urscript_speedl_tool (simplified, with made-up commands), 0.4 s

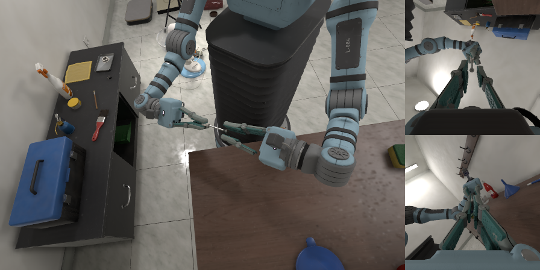R -67 496 303, 84 -22 -50, -23 68 -70, 4. L 12 473 253, -84 22 50, -43 29 -85, 18. Camera 661, -11 88 47, 99 13 0

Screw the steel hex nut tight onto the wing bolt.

right: speedl(in_tool([0.000, 0.000, 0.000, 0.00, 0.00, 0.00]), a=5)
right: rq_move(255)
left: speedl(in_tool([0.002, -0.002, 0.001, -0.01, 0.01, -0.02]), a=5)
left: rq_move(241)
